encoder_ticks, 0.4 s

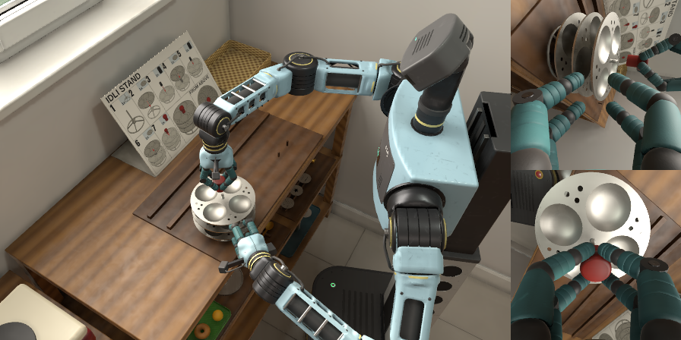R joints 91 4 -84 63 -92 96 -133, 524 21 192, -1 0 -100, 98 22 -1, 2, tips 19 -9 129, 19 10 130, -19 13 131, -19 -13 131. L joints -10 51 -2 127 -91 46 -42, 445 146 151, 47 -78 -41, 21 -35 91, 24, tips 18 20 131, 19 -20 131, -19 -20 131, -19 20 131. Torso joints 685. Base. Camera 304 780 1127, 11 -65 -75, -99 -16 0
3085,2089,1096,2765,1006,3145,531,2,19,-9,129,19,10,130,-19,13,131,-19,-13,131,1931,2628,2023,3493,1012,2572,1576,24,18,20,131,19,-20,131,-19,-20,131,-19,20,131,685,0,0,2048

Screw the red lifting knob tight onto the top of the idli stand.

3086,2085,1095,2767,1003,3142,532,0,19,-2,127,19,-1,125,-19,-2,124,-19,2,124,1931,2628,2023,3493,1013,2572,1575,24,18,20,130,19,-20,131,-19,-20,132,-19,20,131,685,0,0,2048
